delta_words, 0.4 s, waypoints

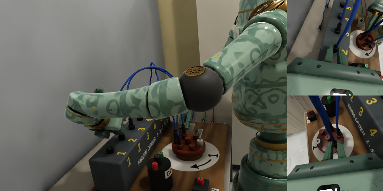R 103 366 758, -34 70 -62, -88 -1 47, 13. L -124 309 662, 26 69 68, 93 1 -36, 14. Base. Camera 1266, -4 29 96, 99 14 0

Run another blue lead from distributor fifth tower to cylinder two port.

R left 1 down 18 tipright 1 close 13 L right 1 up 1 away 1 tipnear 2 close 13 B500500500
